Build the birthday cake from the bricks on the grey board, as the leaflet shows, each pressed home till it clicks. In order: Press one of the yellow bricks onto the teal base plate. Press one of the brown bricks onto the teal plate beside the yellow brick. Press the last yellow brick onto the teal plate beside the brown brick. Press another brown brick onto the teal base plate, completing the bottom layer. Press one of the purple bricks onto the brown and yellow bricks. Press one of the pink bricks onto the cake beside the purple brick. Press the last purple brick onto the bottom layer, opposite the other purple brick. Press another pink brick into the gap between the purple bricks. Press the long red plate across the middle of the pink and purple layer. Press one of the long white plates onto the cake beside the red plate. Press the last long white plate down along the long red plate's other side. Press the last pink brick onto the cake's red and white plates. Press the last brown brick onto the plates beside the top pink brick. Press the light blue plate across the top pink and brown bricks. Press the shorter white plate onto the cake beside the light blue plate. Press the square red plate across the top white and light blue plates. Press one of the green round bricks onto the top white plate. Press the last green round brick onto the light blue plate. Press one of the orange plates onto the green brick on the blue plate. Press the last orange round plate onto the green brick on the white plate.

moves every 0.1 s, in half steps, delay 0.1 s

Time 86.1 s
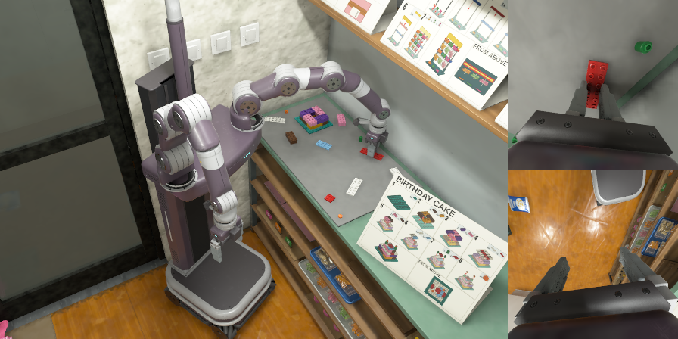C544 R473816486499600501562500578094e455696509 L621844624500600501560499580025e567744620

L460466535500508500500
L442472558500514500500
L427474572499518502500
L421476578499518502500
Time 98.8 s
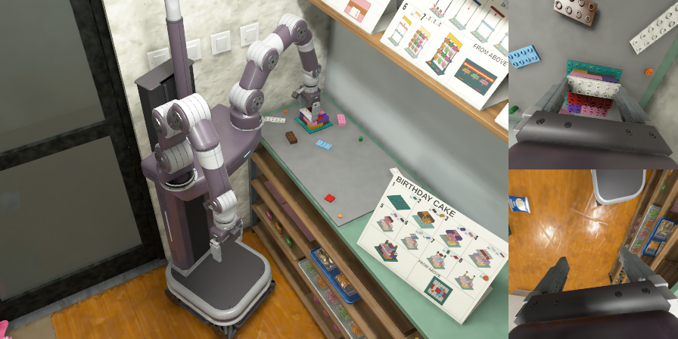C544 R473816486499600501562500578094e455696509 L558833678500600499454500589089e533714655

L500502500
L500500500
L500502500
hold
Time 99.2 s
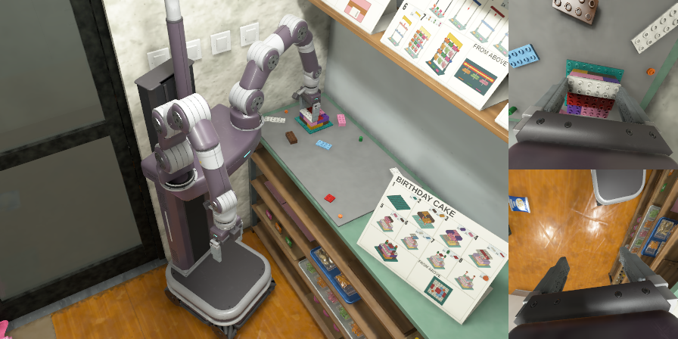C544 R473816486499600501562500578094e455696509 L558834678500600500454500589089e534715655

hold
L499500502
L498500504500500500500
hold
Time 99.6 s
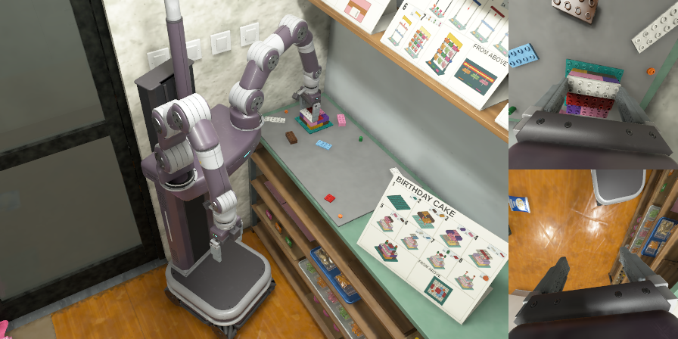C544 R473816486499600501562500578094e455696509 L558834678500600500454500589089e534715655

L498500504
L499502502
L500504500
L500510500
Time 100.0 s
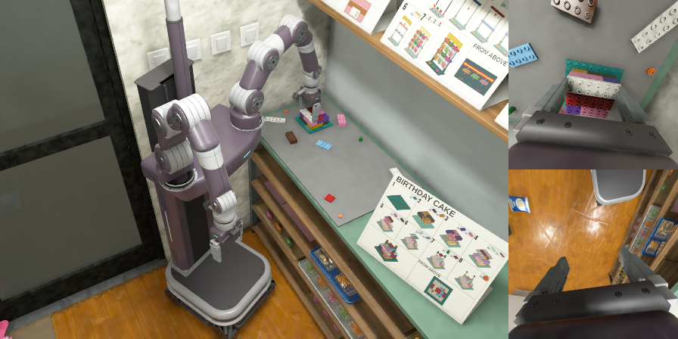C544 R473816486499600501562500578094e455696509 L558834678500600500454500589089e534715656

L498520499
L500528500
L500534500
L500532500
